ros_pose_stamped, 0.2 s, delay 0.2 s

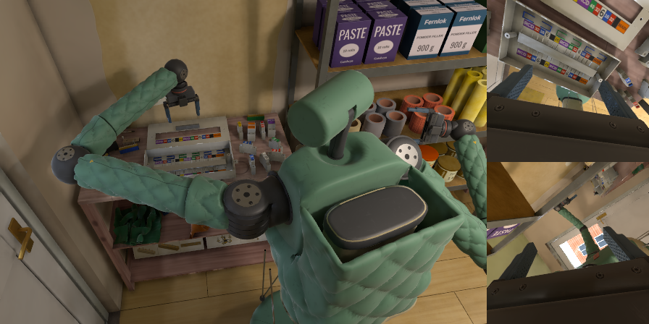R 282 -516 273, 50 86 5, -31 23 -92, 110. L 708 260 258, 0 0 -100, 0 -100 0, 110. Base. Camera -461 454 1139, 66 -26 -71, -38 -92 -2
right_pose: {position: {x: 0.2815, y: -0.5161, z: 0.2725}, orientation: {x: -0.618, y: 0.305, z: -0.049, w: 0.723}}
right_gripper: {position: 0.1100}
left_pose: {position: {x: 0.7084, y: 0.2595, z: 0.2581}, orientation: {x: -1.000, y: 0.000, z: 0.001, w: 0.000}}
left_gripper: {position: 0.1100}
base: {forward: 0.0000, left: 0.0000, turn_left: 0.000}

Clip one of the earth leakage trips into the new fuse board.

right_pose: {position: {x: 0.2814, y: -0.5163, z: 0.2725}, orientation: {x: -0.618, y: 0.305, z: -0.049, w: 0.723}}
left_pose: {position: {x: 0.7090, y: 0.2680, z: 0.2549}, orientation: {x: -1.000, y: -0.013, z: 0.002, w: 0.001}}
left_gripper: {position: 0.0700}
